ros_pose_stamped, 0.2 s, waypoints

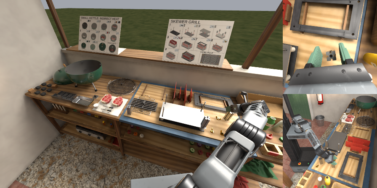R 521 -551 116, 64 -5 -76, -8 -100 0, 50. Base. Camera 25 158 718, 77 -7 -63, -9 -100 0
pose: {position: {x: 0.5212, y: -0.5505, z: 0.1157}, orientation: {x: 0.938, y: -0.040, z: 0.343, w: 0.014}}
gripper: {position: 0.0498}
base: {forward: 0.0000, left: 0.0000, turn_left: 0.000}

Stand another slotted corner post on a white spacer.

pose: {position: {x: 0.5213, y: -0.5502, z: 0.0856}, orientation: {x: 0.938, y: -0.042, z: 0.343, w: 0.010}}
